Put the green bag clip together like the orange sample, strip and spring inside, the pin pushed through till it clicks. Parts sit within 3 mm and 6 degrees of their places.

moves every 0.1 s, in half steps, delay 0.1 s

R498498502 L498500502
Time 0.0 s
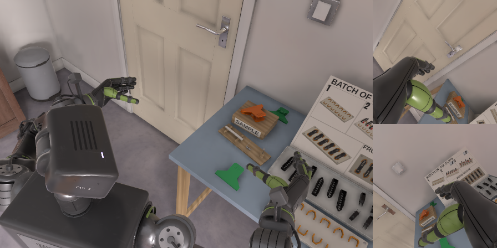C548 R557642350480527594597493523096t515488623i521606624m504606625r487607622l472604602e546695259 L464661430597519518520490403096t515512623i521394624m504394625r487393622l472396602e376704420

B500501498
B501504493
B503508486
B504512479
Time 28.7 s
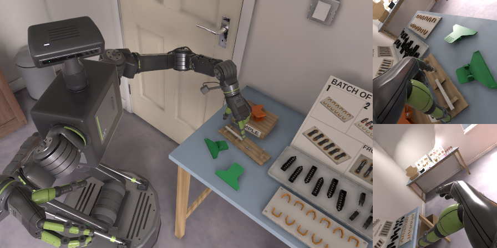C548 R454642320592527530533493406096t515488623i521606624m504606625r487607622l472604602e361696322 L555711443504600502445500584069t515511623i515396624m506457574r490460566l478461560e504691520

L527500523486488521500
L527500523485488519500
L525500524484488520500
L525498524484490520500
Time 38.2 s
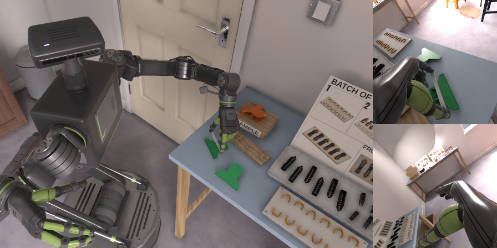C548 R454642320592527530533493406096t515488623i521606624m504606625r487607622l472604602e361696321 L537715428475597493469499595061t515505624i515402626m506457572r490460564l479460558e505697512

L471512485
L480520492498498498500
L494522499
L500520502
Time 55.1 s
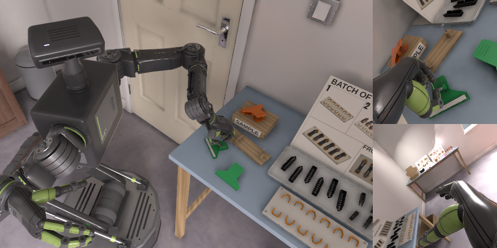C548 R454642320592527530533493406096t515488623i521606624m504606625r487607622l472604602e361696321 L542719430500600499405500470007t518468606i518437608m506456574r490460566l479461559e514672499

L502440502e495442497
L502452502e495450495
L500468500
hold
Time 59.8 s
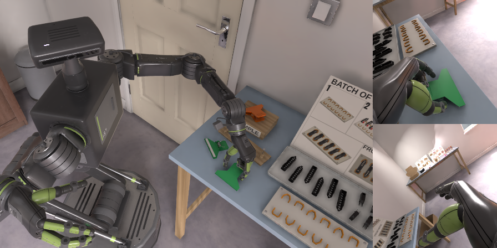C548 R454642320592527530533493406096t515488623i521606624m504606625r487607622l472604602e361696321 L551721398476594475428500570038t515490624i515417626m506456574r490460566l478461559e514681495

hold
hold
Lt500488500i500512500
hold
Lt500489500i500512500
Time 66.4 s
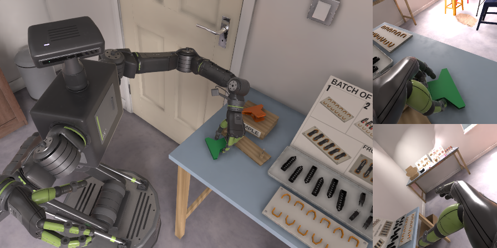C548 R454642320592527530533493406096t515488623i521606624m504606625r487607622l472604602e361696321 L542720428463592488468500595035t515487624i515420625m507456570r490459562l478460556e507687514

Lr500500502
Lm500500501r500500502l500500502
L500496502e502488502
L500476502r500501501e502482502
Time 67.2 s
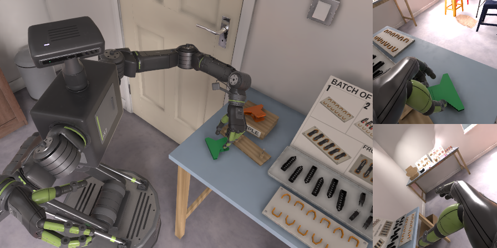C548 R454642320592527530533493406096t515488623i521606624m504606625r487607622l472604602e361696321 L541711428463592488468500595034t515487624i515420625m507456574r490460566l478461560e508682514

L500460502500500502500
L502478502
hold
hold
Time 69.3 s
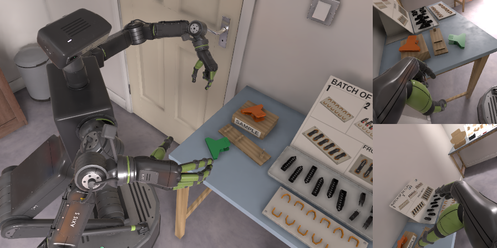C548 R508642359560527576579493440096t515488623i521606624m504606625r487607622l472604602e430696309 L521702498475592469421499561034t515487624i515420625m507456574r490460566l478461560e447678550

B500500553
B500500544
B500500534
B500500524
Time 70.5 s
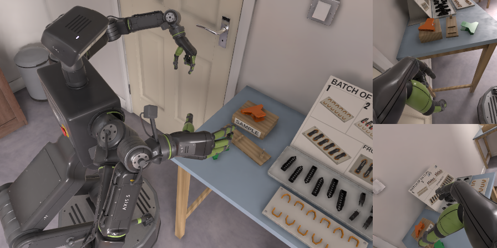C548 R521642380542527587590493458093t515488623i519606624m504585623r487595623l472600605e456696315 L504702518483592465410499543034t515487624i515420625m507456574r490460566l478461560e421678554

Rm501471460r502456447l507445457
Rm501491478r502484459l505472452
Rm501498493r501498486l501496471
Rm501499494r500500498l500501491
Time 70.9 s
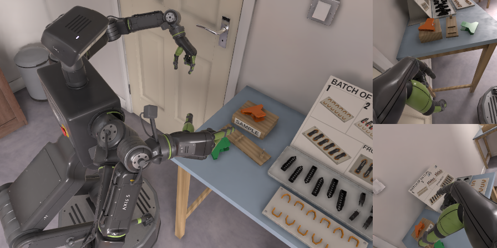C548 R521642380542527587590493458072t515488623i515605624m506544580r490540570l479538565e456696315 L504702518483592465410499543034t515487624i515420625m507456574r490460566l478461560e421678554

Rm500500495r500500498l500500498
Rr500500498l500500498
Rr500500498
Rr500500498
hold
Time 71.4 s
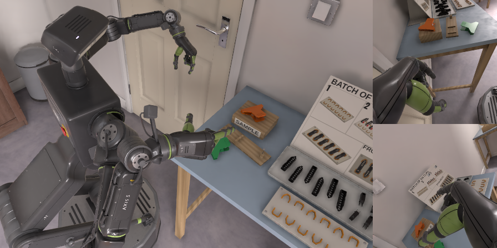C548 R521642380542527587590493458072t515488623i515605624m506544574r490540567l479539559e456696315 L504702518483592465410499543034t515487624i515420625m507456574r490460566l478461560e421678554

Rr500501499
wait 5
R501500504498498500500t500501501i500498501
R512508510489490504500t500512501i500483499
R524518516478482511500
R528522519472478512500t500514501i500487496
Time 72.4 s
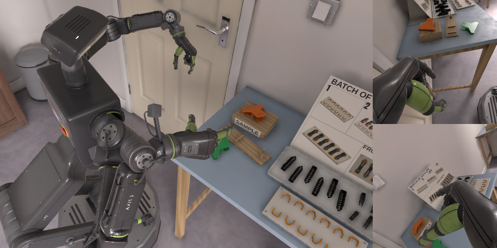C548 R523644381537533587593493463062t515492624i515595625m506544574r490540566l479539559e457695314 L504702518483592465410499543034t515487624i515420625m507456574r490460566l478461560e421678554

R528522519471478510500i501487483
R528522519473478507500t500503498i501488485
R526520519473478505500t500506493i501490488
R527520521471478506500t501510486i501491497
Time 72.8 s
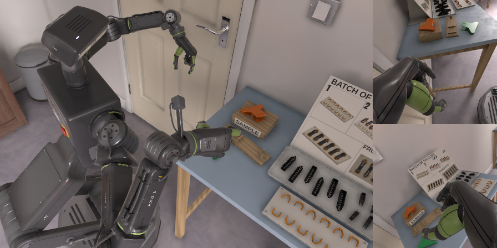C548 R528650385519553582598494481041t515504624i516577609m506544574r490540566l479539559e465688313 L504702518483592465410499543034t515487624i515420625m507456574r490460566l478461560e421678554

R527522521470478504500t500511484i501490500
R527522521472478502500t501510487i501495500
R527522521472478502500t501509494i501496500
R525522522471478500500t501510498
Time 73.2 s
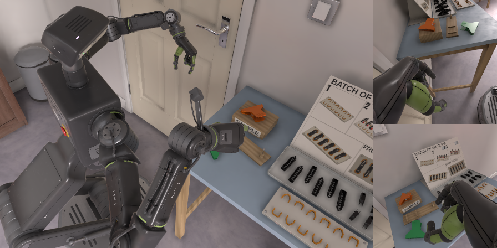C548 R534656388504571570600495500023t516517608i517568608m506544574r490540566l479539559e475681314 L504702518483592465410499543034t515487624i515420625m507456574r490460566l478461560e421678554

R525522522471478498500t500504499i500498499
R525522522471478496500t500506498i501492497m500500498r500500498l500500499
R525522522471478496500t500502500i499499500m501500500r500500499l500500501
R523524522470478494500t501503501i500501501m500500501r500499500
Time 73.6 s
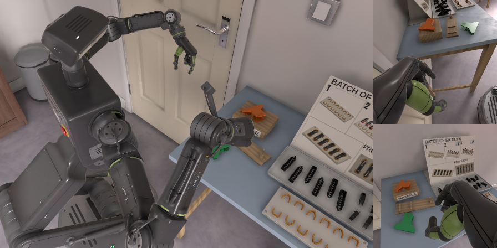C548 R540662392494585552598495518013t517525606i518563606m506544573r490540565l479539559e485676317 L504702519483592465410499543034t515487624i515420625m507456574r490460566l478461560e420678554

R523524522472478493500t500501500i500501500m500500501r500500501l500500501
R522522520474478491500t500507497i501493497m500500498r500500498l500500498
R522522520473476489500t500501500i500501500m499500500r500501500l500500499
R521524522473478489500m500500501
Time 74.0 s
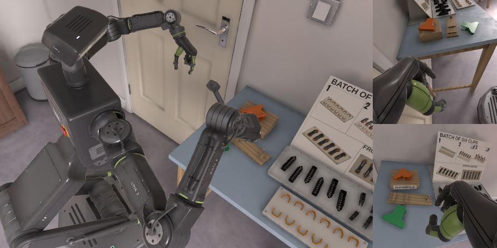C548 R545668396492595532593496536007t517530605i518561606m506543573r490540565l478539559e495672322 L504702519483592465410499543034t515487624i515420625m507456574r490460566l478461560e420678554

R521524522473478487500i499505502l501500501
R520522520475478487500r500500501
R518524521475478487500
R518524521475476485500
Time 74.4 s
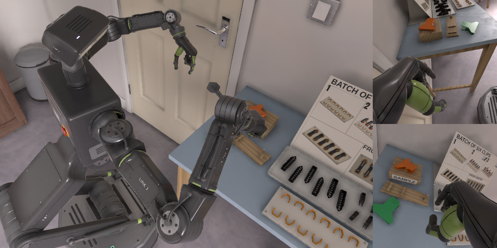C548 R551674400497599511585497552011t517528606i517566608m506543575r490541566l479539560e503671326 L504702519483592465410499543034t515487624i515420625m507456574r490460566l478461560e420678554

R518524521476476482500
R518526519478478482500
R518526519480478480500
R518524519480476480500
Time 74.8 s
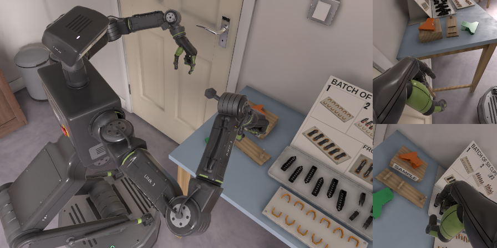C548 R556680403510599493574498567011t517528606i517566608m506543575r490540566l479539560e508671330 L504702519482592465410499543034t515487624i515420625m507456574r490460566l478461560e421678554

R516524519480476480500
R516526519481478477500
R518526519483478477500
R518526517483476477500
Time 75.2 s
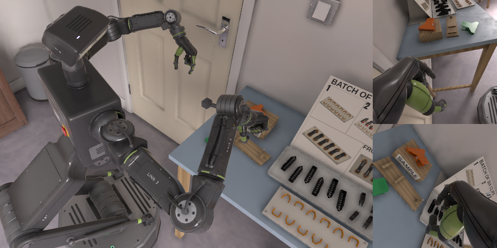C548 R561686407528594481561498580011t517528606i517566608m506543575r490540566l479539560e510671332 L504702519482592465410499543034t515487624i515420625m507456574r490460566l478461560e421678554

R516524517485476476500
R516526517487476474500
R517526515487478474500
R515526515489478474500
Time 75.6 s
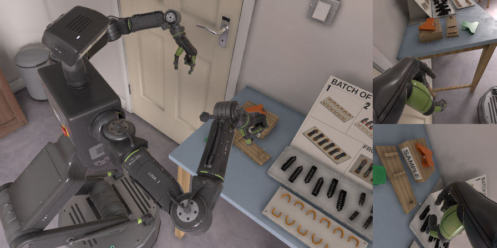C548 R567692410548584477545499589011t517528606i517566608m506543575r490540566l479539560e510672332 L504702519482592465410499543034t515487624i515420625m507456574r490460566l478461560e421678554

R517526515489476474500
R517528513491476473500
R517528515493476473500
R517526513493476473500
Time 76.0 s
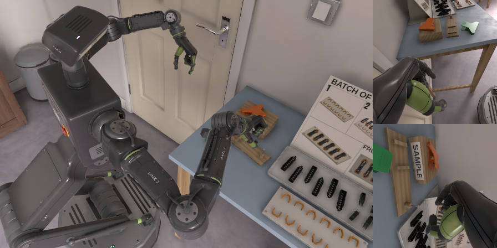C548 R572698414568571481528499596011t517528606i517566608m506543575r490540566l479539560e508673331 L504702519482592465410499543034t515487624i515420625m507456574r490460566l478461560e421678554

R517526513494476471500
R517528513496478470500
R516526511497478474500
R510514508499486484500
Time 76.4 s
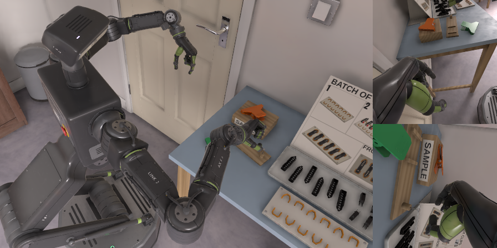C548 R577704417584554491511500599011t517528606i517566608m506543575r490540566l479539560e506673329 L504702519483592465410499543034t515487624i515420625m507456574r490460566l478461560e421678554

hold
hold
hold
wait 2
R496494501
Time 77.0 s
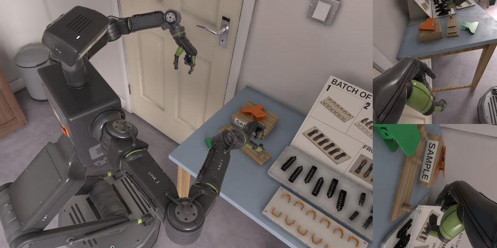C548 R578705418587550494507500600011t517528606i517566608m506543575r490540566l479539560e505673328 L504702519482592465410499543034t515487624i515420625m507456574r490460566l478461560e421678554

R494494501
hold
hold
R511512494
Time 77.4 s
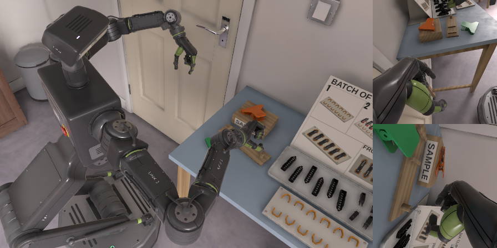C548 R578705418587550494507500600011t517528606i517566608m506543575r490540566l479539560e505673328 L504702519482592465410499543034t515487624i515420625m507456574r490460566l478461560e421678554

R523526491
R523532493
R515532495
R509526496
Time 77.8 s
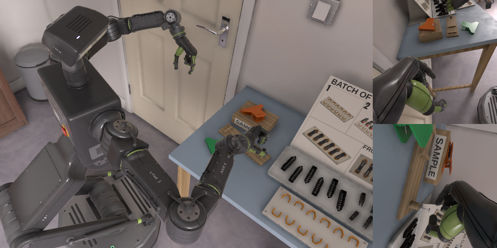C548 R582711416586550494507500600011t517528606i517566608m506543575r490540566l479539560e506674329 L504702519482592465410499543034t515487624i515420625m507456574r490460566l478461560e421678554

R504520497
R500512498
R498508500
hold
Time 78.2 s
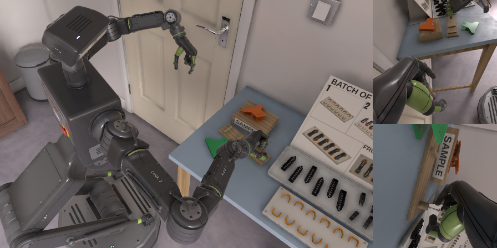C548 R584716416587550494507500600011t517528606i517566608m506543575r490540566l479539560e507674330 L504702519482592465410499543034t515487624i515420625m507456574r490460566l478461560e421678554

hold
R496498501
hold
hold
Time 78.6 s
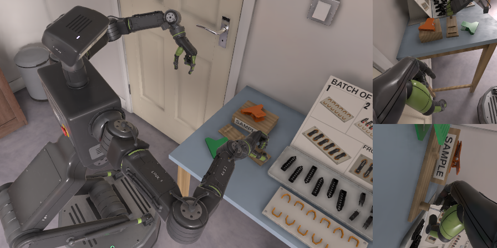C548 R584716416587550494507500600011t517528606i517566608m506543574r490540566l479539560e507675330 L504702519482592465410499543034t515487624i515420625m507456574r490460566l478461560e421678554

Rt500505500i500495500
hold
hold
Ri500495500
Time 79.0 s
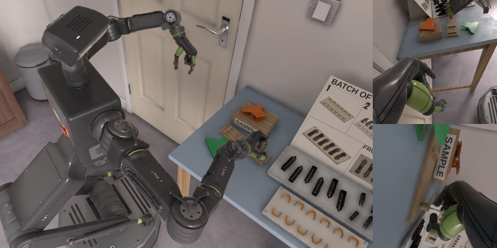C548 R584716416586550494507500600005t517532606i518562608m506543574r490540566l479539560e507675330 L504702519483592465410499543034t515487624i515420625m507456574r490460566l478461560e421678554

Rt500501500i500495500
Rt500501500i500495500
Rt500502500i501495500
Rt500503500i501495500
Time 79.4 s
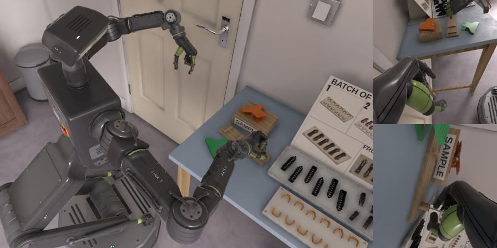C548 R584716416586550494507500600001t517534607i518557608m506543574r490540566l479539560e507675330 L504702519483592465410499543034t515487624i515420625m507456574r490460566l478461560e421678554

Rt500503500i501495500
Rt500503500
Rt500503500
Rt500504500i500500499
Rt500502499
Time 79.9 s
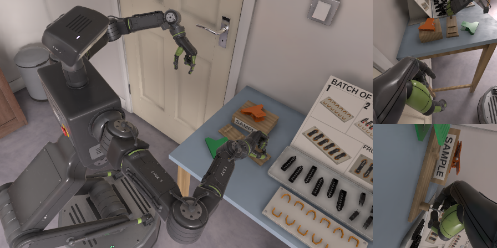C548 R584716416586550494507500600000t517538607i519552609m506543574r490540566l479539560e507675330 L504702519482592465410499543034t515487624i515420625m507456574r490460566l478461560e421678554

Ri500497498m500500499r500500499l500500499
Rt501503497i501494497m500500497r500500497l500500497
R498492500 L498498498t500506500i501494500
R498468500i501496498m500500497r500500497 L501500484505502497500t500517500i501483500
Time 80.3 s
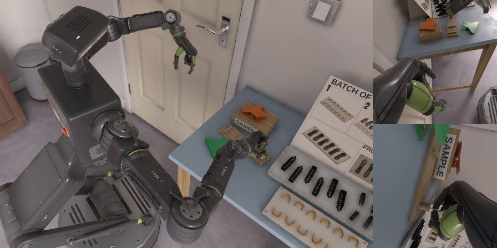C548 R584716416586550494507500600000t517539606i519551608m506543573r490540565l479539559e507675330 L504702519482592465410499543034t515487624i515420625m507456574r490460566l478461560e421678554

R498442500500500502500t500502499m500500497r500500497l501500498 L506502468513506493500i500484500
R492434500500506508500m500500497r500500497l501501498 L510502457516508491500
R488444500501514514500t500503499m500500497r500500497l500501498 L511502451518508488500
R482468502502518520500m500500497r500501498l500501498 L511504451520508488500
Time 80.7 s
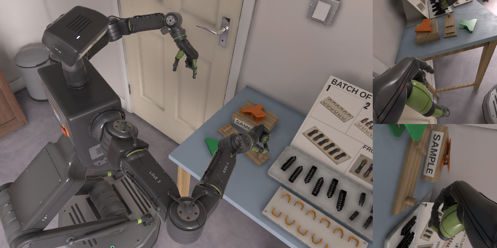C548 R583707416585552493509500600000t517539606i520550607m506544569r490540561l479539556e506674329 L506703513485595473411499546058t515503624i515403625m507456574r490460566l478461560e423678553

R478490500501522524500m500500497r500501498l500501498 L511504451520508488500
R476500501503524526500 L511504451518506488500
R478504500505524527500t501502499i500499499m500501498r499501498l500501499 L512504449518508488500
R480506500507524525500m500501500r499501500 L510504449518508488500e526482489
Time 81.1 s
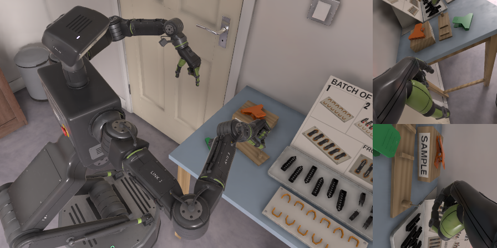C548 R579704415572567482524501597000t517539606i520550607m506544566r490541559l479541553e510674332 L509705502493599488414500551059t515504624i515403625m507456574r490460566l478461560e427676551

R480506500507524525500m500500502l500500501 L511504451518508488500
R478506500509524525500t500501499r500500502 L511504451518508486500
R479506498509524525500l501499502e510494508 L511504451518508486500e516496489
R479508498511524524500m500500501 L509506451518508486500e531488480
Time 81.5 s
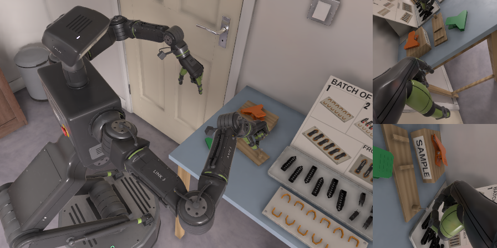C548 R574706415556579475539501592000t517539606i520551607m506544566r490542559l478541553e513675335 L512706493500600501417499556059t515504624i515403625m507456574r490460566l478461560e433673548

R479508498513524524500i500499500e505496503 L510506449518508486500
R479508496513524524500 L510506449518508486500
R479506496515524522500 L511502451517508484500
R477510496515524522500 L509506451518508486500
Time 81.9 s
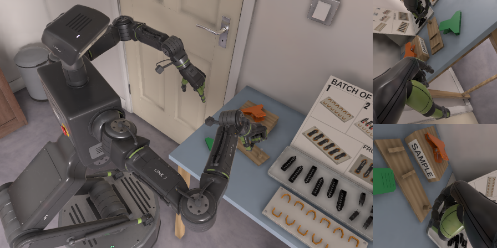C548 R569709414532591475557502582000t517539606i520551607m506544568r490542560l479540555e514674336 L516708481512598516421500562059t515504624i515403625m507456574r490460566l478461560e440670543

R479508496516524521500t501502500i500498499 L509504451515508485500
R481508496516524519500 L511504451515508485500
R479508496518524519500 L511504451517508484500
R477510496520524518500 L509502451517508484500
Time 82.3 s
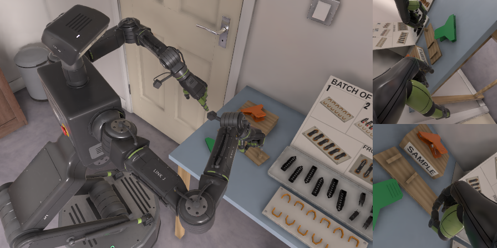C548 R564712414513598483571503571000t517539606i519551607m507544568r490542560l479540555e513674335 L519709470524593527425500567059t515504624i515403625m507456574r490460566l478461560e448668536

R478510494520524518500 L509500451515508485500
R478510494520524516500 L509500451515508485500
R476508495521524514500 L511500453515508483500
R476510495522524516500e473500477 L511500451515508483500
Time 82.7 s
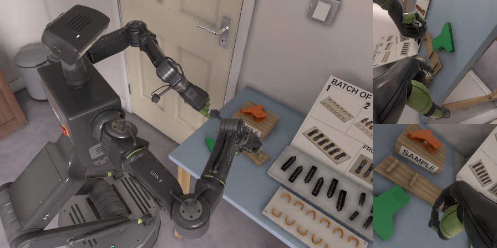C548 R559715413498600497582504557000t517539606i519551607m507544568r490542560l479540555e509673331 L522710460536586536430499571059t515504624i515403625m507456574r490460566l478461560e455667528

R476510495521524514500e471502477 L509502451515508483500e530492455
R476510495523524514500e467498476 L509506451515508483500e527496454
R476508495525524511500e464494475 L509508453513508483500e526516458
R476512495524524509500 L508514458511508485500e524540458
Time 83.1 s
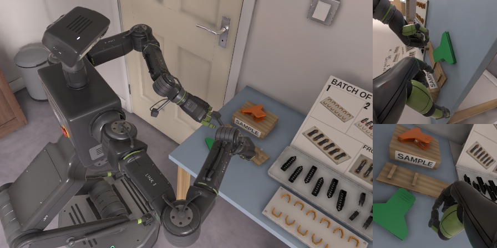C548 R554718412488598516591504541000t517539606i519551607m507544568r490542560l479540555e503672326 L526710449549576543434500575059t515504624i515403625m507456574r490460566l478461560e461666518

R476512495524524509500 L509514464511506485500e521544461
R474514493524524509500 L506514470508506488500
R476512495524522507500 L504512477506504491500
R485504497515514503500t500501499 Le504522489
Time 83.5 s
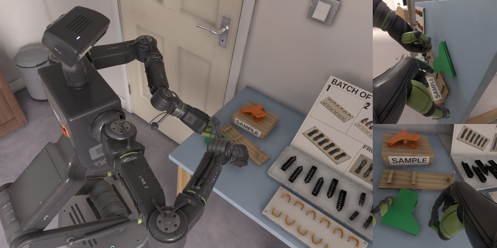C548 R548721412486592537597505525000t517539606i519551607m507544568r490542560l479540555e494671321 L528714441558567546438500578059t515504624i515403625m507456574r490460566l478461560e465674510

L500500498
L498500502
hold
hold
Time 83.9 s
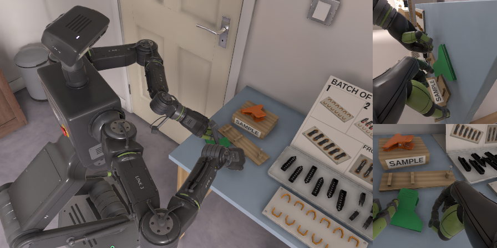C548 R547721411487589544598505519000t517539606i519551607m507544568r490542560l479540555e491670320 L529714439560565547438500579059t515504624i515403625m507456574r490460566l478461560e466676509

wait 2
R500500502 L498496502
hold
Rt501502499
R498498502
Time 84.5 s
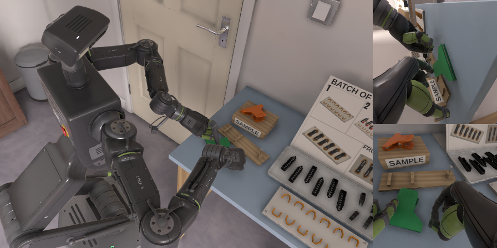C548 R547722411487589544598505519000t517539606i519550607m507544568r490542560l479540555e491670320 L529714439560565547438500579059t515504624i515403625m507456574r490460566l478461560e466676509

hold
R503494504493494497500t500501499i500500499m500500501r500500501 L492498510e497510507
R511488506483486495500t500496501i499506500m500500502r500500502l500500502 L481498526e489524525
R516484509476480493500t500492501i498513501m500498504r500500503l500500503 L473498540e482528534
R516484511474478491500t500490502i498514501m500498504r500501503 L469498547
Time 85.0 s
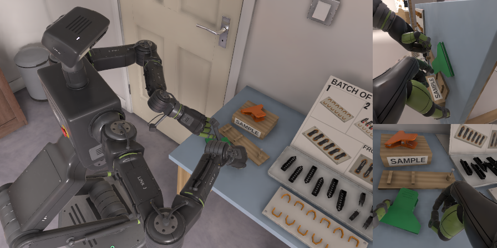C548 R549721412486593535597505525000t517537606i519553607m507544569r490541562l479540556e494671321 L526714443560565547439500579059t515504624i515403625m507456574r490460566l478461560e465679512

R516486509474478491500m500499503r500500502 L471498540
R518486509473478489500t500496500r500500502l500499501 L476500533
R518486509473480487500m500502502 L484500522
R516486509475480487500r500499501l500499501
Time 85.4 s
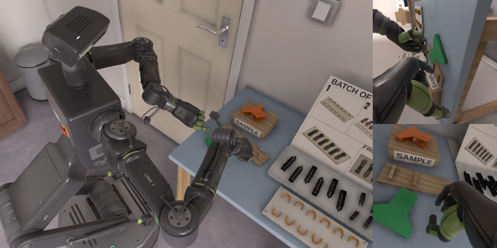C548 R553718413490599513591504540010t517529607i517566608m507542573r490542565l478540558e502672326 L520714451560565547439500579059t515504624i515403625m507456574r490460566l478461560e460681521

R514486507477478486500r500499501 L496498503
R514486507476478484500l501500501
R514486507476480484500
R514486507476480484500
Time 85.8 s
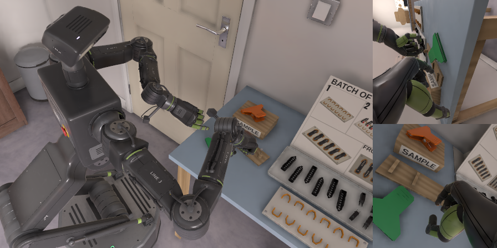C548 R557716413500600494584504554012t517528607i517566608m507544574r490541566l479539559e509673332 L520714452560565547439500579059t515504624i515403625m507456574r490460566l478461560e459681522

R514488507478478482500
R514488507480478480500
R514488507480480480500
R513488505480480480500
